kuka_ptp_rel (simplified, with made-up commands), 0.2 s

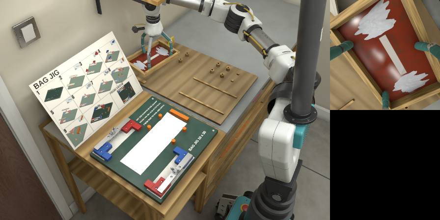R joints 109 38 -86 58 -91 100 -86, 727 -269 88, 1 -1 -100, 27 -96 1, 137, tips 0 -76 200, 62 36 201, -65 39 200. Torso joints 195. Base. Camera 56 705 1004, 36 -57 -73, -85 -53 -1

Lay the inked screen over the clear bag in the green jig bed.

PTP_REL {A1 0.59, A2 3.77, A3 -0.69, A4 9.66, A5 1.67, A6 -0.03, A7 16.82}
GRIP(160.5)
SET_thumb({thumb_x 0.0, thumb_y -1.1, thumb_z 0.0})
SET_index({index_x 2.0, index_y 1.1, index_z -0.9})
SET_middle({middle_x -1.1, middle_y 0.0, middle_z 0.2})
